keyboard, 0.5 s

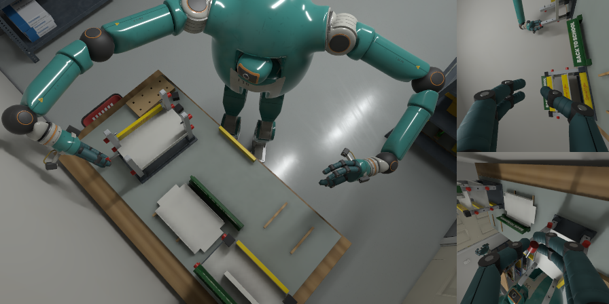R -351 859 278, 60 78 -20, -66 61 43, 7, tips 0 -13 145, 12 9 145, -12 13 147. L 310 894 240, -93 -24 -29, -14 94 -32, 24, tips 0 21 146, 12 -20 147, -12 -20 147. Base. Camera 1092, 1 94 34, 100 -1 0

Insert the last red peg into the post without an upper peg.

R> d8 f47 s26 k3 q6 j6 x7 thumb 0 1 0 index 0 -1 0 middle 0 -2 0
